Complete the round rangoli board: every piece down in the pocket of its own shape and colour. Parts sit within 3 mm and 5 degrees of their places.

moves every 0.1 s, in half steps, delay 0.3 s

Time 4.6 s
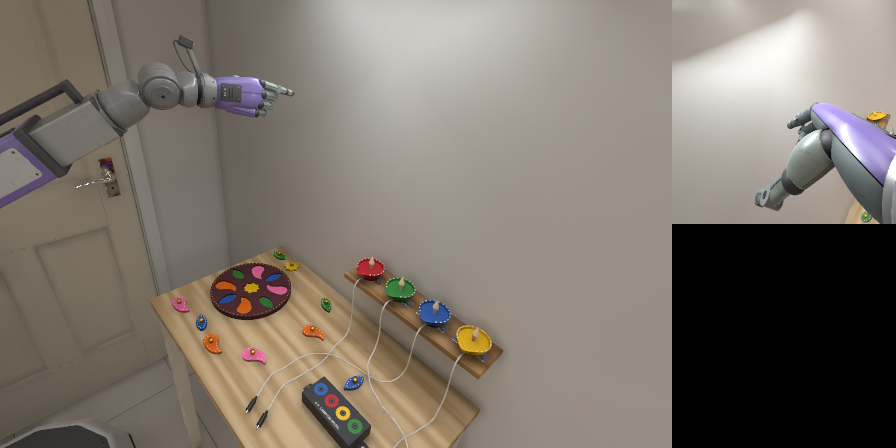C532 R467550470536525590593492465065t515490622i516603619m507537587r491532578l482532571e403554425

hold
hold
hold
hold
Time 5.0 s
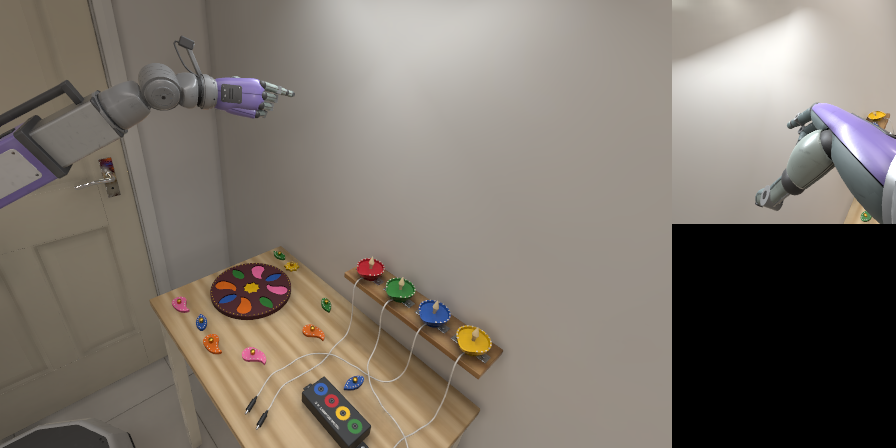C532 R468550469536525590593492465065t515490622i516603619m507537587r491532578l482532571e403554425

R507518498493502502500t500504500i499497501
R514542495484502505500t500507500i499494502
R520566493474504511500t500510500i500491502
R524580488468506513500t500510500i500490502
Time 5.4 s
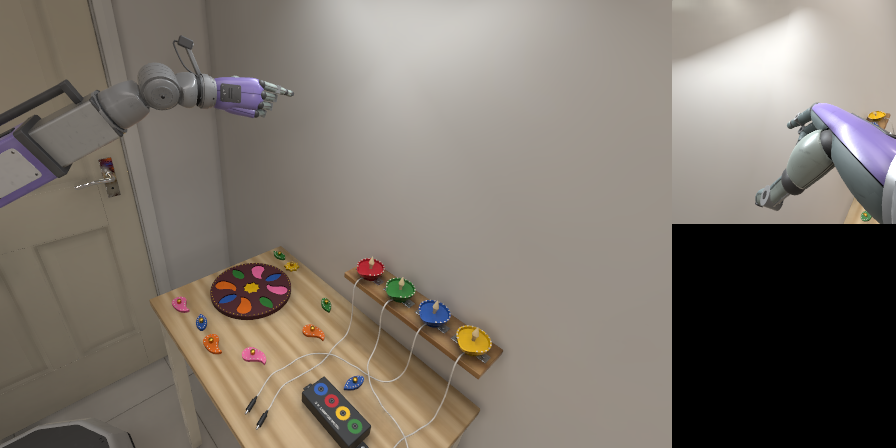C532 R468551469536527589593492464064t515491622i516603619m507537587r491532578l482532571e403555425

R525590486465506514500t500511500i500491502
R525592483465506514500t500511500i500496501
R523594479466506515500t500510500i500495501
R521594475465508517500t500508500i500493501
